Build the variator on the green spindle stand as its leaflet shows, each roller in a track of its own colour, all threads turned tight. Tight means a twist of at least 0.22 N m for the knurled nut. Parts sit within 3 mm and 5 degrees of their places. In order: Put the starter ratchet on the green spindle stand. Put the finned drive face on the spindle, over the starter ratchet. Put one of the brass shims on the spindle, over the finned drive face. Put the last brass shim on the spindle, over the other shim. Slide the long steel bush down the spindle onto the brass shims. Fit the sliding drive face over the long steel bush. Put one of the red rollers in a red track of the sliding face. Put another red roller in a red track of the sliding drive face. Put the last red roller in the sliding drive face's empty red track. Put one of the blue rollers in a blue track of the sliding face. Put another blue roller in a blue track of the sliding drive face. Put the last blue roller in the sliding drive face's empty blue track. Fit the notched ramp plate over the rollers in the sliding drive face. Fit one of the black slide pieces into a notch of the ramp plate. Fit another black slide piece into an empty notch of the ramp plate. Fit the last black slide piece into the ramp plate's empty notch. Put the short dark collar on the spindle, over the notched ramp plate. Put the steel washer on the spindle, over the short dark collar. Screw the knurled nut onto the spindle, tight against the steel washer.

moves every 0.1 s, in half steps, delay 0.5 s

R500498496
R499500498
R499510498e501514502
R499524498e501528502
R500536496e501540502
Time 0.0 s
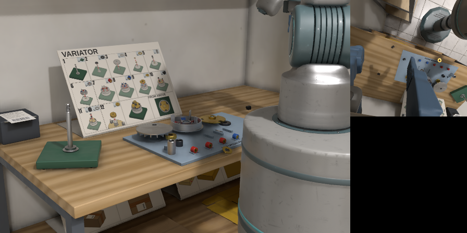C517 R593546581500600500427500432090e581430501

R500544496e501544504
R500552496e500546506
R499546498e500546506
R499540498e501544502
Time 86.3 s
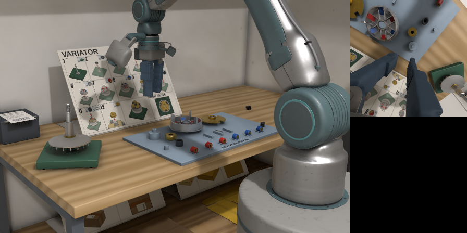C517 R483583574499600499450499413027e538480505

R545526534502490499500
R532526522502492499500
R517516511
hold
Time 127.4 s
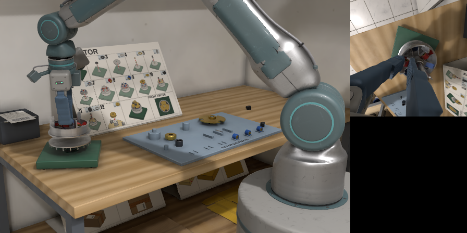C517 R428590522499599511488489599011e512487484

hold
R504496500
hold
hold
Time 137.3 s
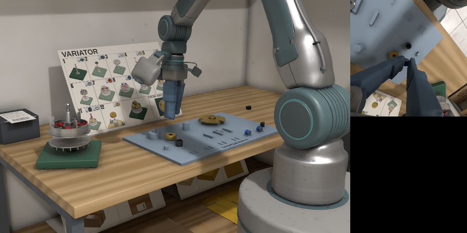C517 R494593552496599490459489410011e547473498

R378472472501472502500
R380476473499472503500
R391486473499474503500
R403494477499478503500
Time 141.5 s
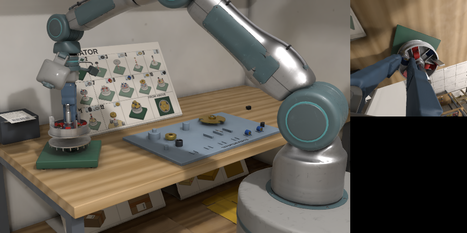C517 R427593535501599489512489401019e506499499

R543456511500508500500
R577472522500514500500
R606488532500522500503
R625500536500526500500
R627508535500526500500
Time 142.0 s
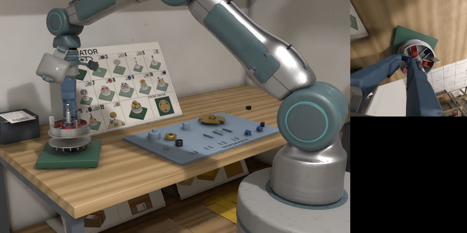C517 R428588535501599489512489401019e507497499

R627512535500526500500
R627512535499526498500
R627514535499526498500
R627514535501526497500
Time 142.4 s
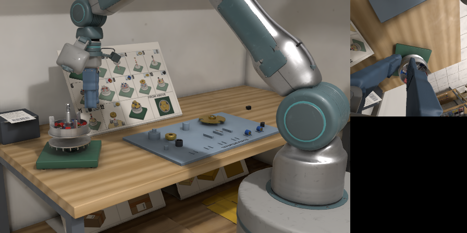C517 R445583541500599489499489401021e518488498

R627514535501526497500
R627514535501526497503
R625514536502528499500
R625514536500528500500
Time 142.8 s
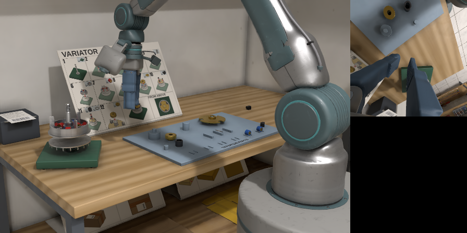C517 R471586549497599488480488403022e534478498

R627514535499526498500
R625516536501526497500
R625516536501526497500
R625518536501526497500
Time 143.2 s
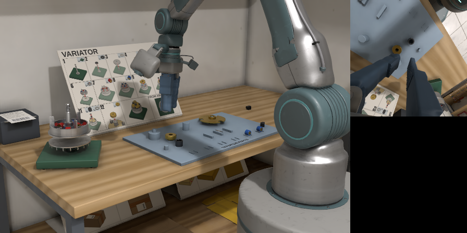C517 R498590556495599489462488408024e546473498

R621522535501524497500
R611526533501522497500
R591530525501518497500
R569532519500514496503
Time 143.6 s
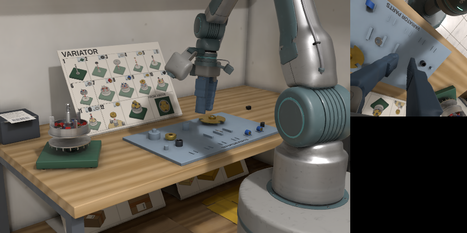C517 R524593564492599490444488418025e557471500

R545534513500510496500
R529534508501506497500
R514522503
hold
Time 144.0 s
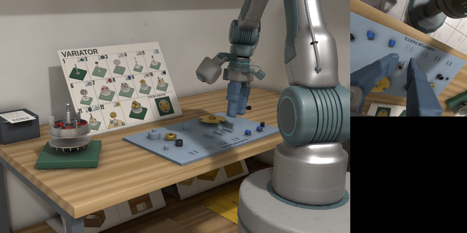C517 R548599572491599491431487429025e566472505

R499498498
hold
hold
hold
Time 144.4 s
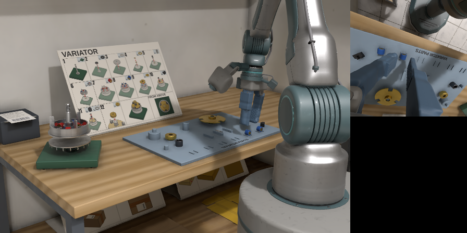C517 R557606574491599492426488433028e570475511

hold
hold
R499498496
hold
hold
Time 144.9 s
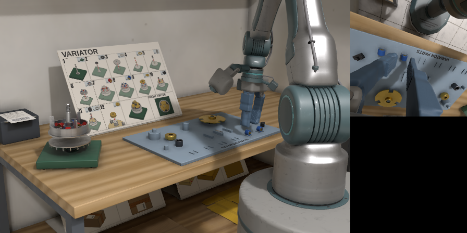C517 R557607575492599492427489433028e570476511

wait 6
R499508496500502500500
R500518496
R501522497
R502518499
R502516499
R504514499
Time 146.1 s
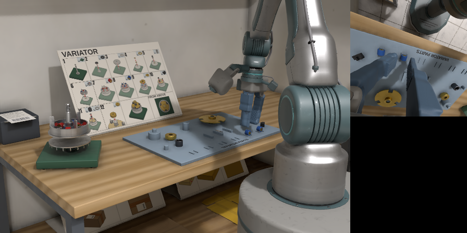C517 R557607574492599492426489433028e570476511

hold
R501500497
hold
hold
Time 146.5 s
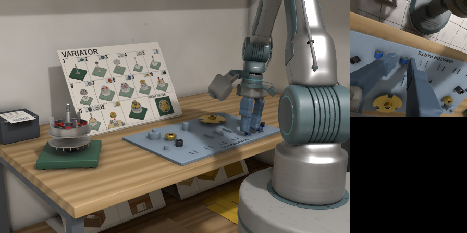C517 R557612575492599492426488434028e570477514

R499498498500500500482
hold
hold
hold
hold
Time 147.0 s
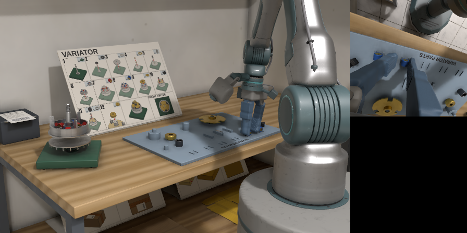C517 R558613575492599492426488434028e570478516

R499498498500500500497
hold
hold
R491478493500502500500
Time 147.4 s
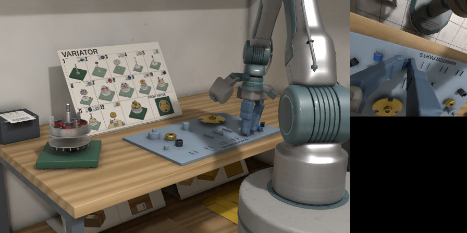C517 R558613575492599492426488434012e570478516

R478460487500506500500
R446452476502514499500
R416456466500522500500
R396462458500526500500
R391466456501528502500
R386470454501530502500
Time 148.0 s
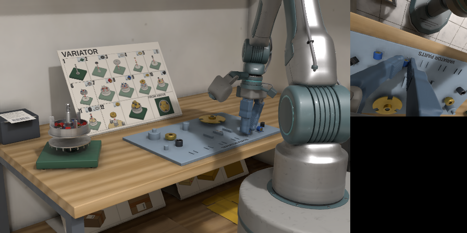C517 R556611574492599492425488435012e569478515

R384474454499530503500
R384476454499530503500
R384476454499530503500
R384474454501530502500
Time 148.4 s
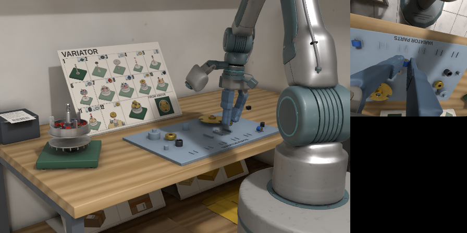C517 R539603567491599494416490447012e564473505

R384476454501530502500
R384476454500532504500
R386476454500532504500
R386476454499530503500
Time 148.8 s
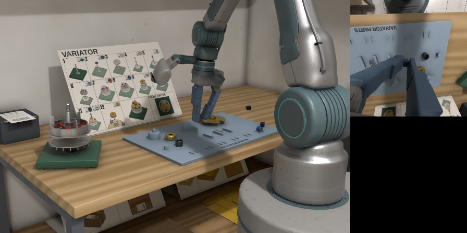C517 R515598558490599496406490467012e556471497

R384476454499530503500
R384476454499530503500
R384476454499530503500
R385478456501530502500
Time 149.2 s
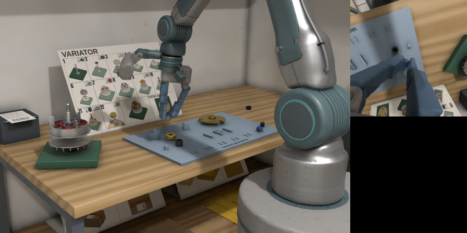C517 R490593548489599499401489489012e549470492

R387480456501530502500
R399484459499526503500
R414490466499522503500
R432498474499516503500
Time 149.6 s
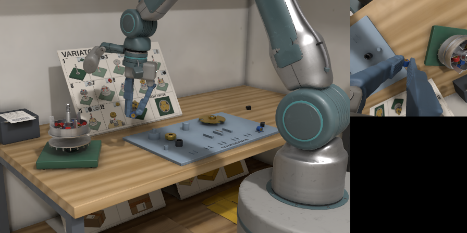C517 R466588538489599501401489511012e539473489

R449506479501512502500
R472518489
R492528497501502502500
R503520501
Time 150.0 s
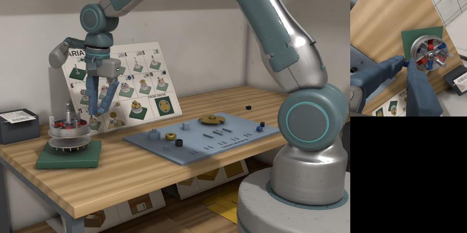C517 R443585529490599504406489531012e528477487

hold
hold
hold
hold
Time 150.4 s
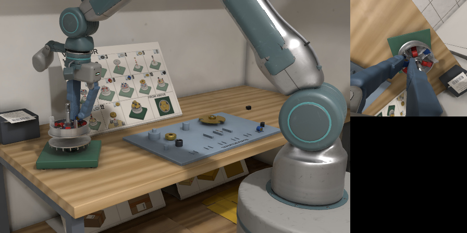C517 R434588526490599505408489538012e520482487

hold
R504496500
R505496502
hold
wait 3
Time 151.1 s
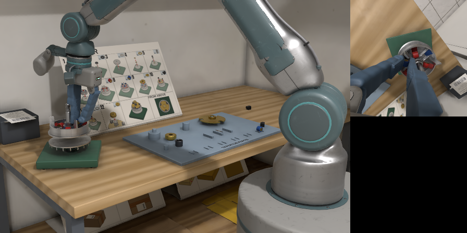C517 R434590526490599505408489539012e519483487

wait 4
R501502502
R499508503498498501500
R501512502
R502510499
hold
hold
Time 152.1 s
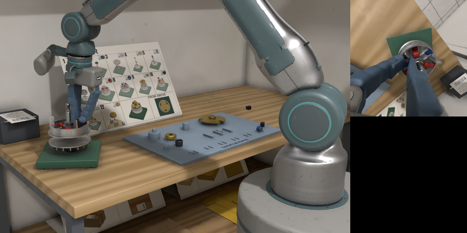C517 R434590526490599505408489539012e519483487

hold
R503498501500500500507
hold
hold
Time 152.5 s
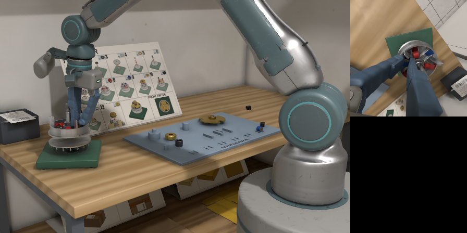C517 R434592526489599504408489538012e518484488

hold
hold
hold
R502478499
R504460500
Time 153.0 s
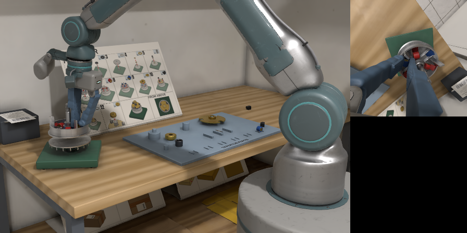C517 R434593526490599504408489538017e518484488

R517452504501496502500
R535460512500492500500
R566472528500486500500
R595488541500480500500
R614502546500476500500
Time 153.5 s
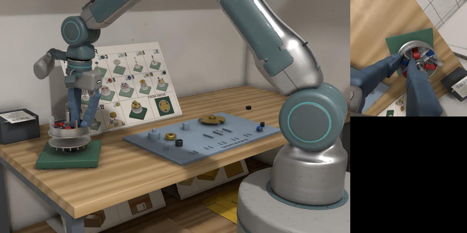C517 R434591526490599504408489538019e518483488

R616510546500474500503
R617514547500472500503
R617516547501472497500
R619516547501472497500
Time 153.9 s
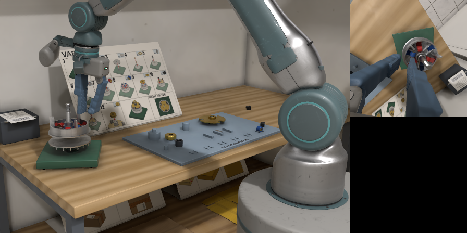C517 R441584529489599504406489532019e525479487

R616516546501472497500
R617516547499472498500
R617518547499472498500
R617518547501472497500
